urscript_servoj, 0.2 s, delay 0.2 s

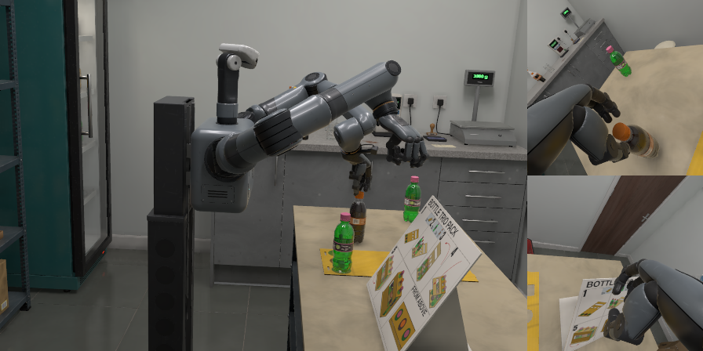R joints 101 86 -68 99 -102 102 -107, 540 -279 339, 0 0 -100, 73 -68 0, 12, tips 17 27 107, 26 66 109, 6 44 75, -13 40 67. L joints 115 51 -98 104 -89 101 -47, 475 84 181, 0 0 -100, -45 -90 0, 44, tips 17 -16 123, 26 -77 124, 6 -78 124, -13 -40 66. Torso joints 614. Base. Camera 251 -1788 663, -5 97 -24, 100 6 4
servoj([1.7612, 1.4950, -1.1952, 1.7352, -1.7862, 1.7827, -1.8638]) # right
rq_move(224) # right
set_thumb([0.017, 0.027, 0.107]) # right
set_index([0.026, 0.066, 0.109]) # right
set_middle([0.006, 0.044, 0.075]) # right
set_ring([-0.013, 0.040, 0.067]) # right
servoj([2.0132, 0.8866, -1.7084, 1.8213, -1.5482, 1.7561, -0.8148]) # left
rq_move(137) # left
set_thumb([0.017, -0.016, 0.123]) # left
set_index([0.026, -0.077, 0.124]) # left
set_middle([0.006, -0.078, 0.124]) # left
set_ring([-0.013, -0.040, 0.066]) # left
set_torso([0.614])
set_base([0.000, 0.000, 0.0000])

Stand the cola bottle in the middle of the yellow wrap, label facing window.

servoj([1.7607, 1.4948, -1.1954, 1.7343, -1.7862, 1.7821, -1.8643]) # right
rq_move(223) # right
set_thumb([0.017, 0.026, 0.107]) # right
servoj([1.9939, 0.8808, -1.7153, 1.8290, -1.5629, 1.7366, -0.7962]) # left
rq_move(211) # left
set_thumb([0.017, -0.029, 0.123]) # left
set_index([0.025, -0.064, 0.124]) # left
set_middle([0.006, -0.064, 0.124]) # left
set_ring([-0.013, -0.040, 0.067]) # left
set_base([0.000, 0.000, 0.0004])
